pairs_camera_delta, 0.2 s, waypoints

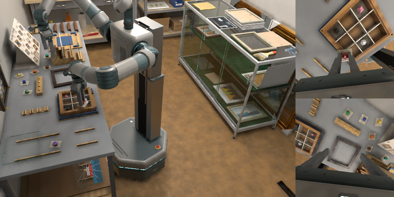R -686 -326 1874, -2 78 63, -61 -50 61, 128. L -418 22 1709, -2 78 63, 24 -61 76, 25. Base. Camera 1190, 2 -78 -63

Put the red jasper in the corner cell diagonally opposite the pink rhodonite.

R: position x=+0 y=+0 z=+1 rotation rx=+0.0 ry=+0.0 rz=+0.1 | L: position x=+11 y=-17 z=+25 rotation rx=+0.5 ry=-19.8 rz=-16.1 grip=-25 | base forward=+0 left=+0 turn_left=+0.0
